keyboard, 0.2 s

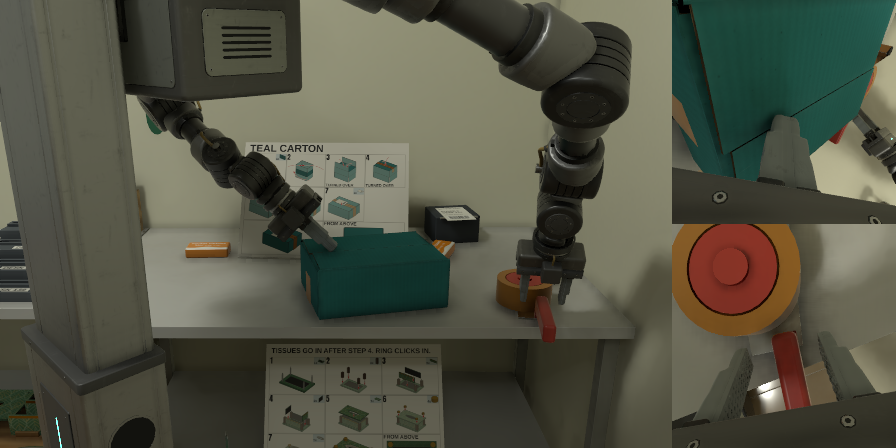R 385 464 1030, 8 91 40, 98 0 -21, 58. L -15 398 1145, 73 68 -4, 68 -73 -4, 0. Base. Camera 517, 0 30 96, 100 1 0

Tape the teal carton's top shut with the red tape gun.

R> f22 w1 L> f1
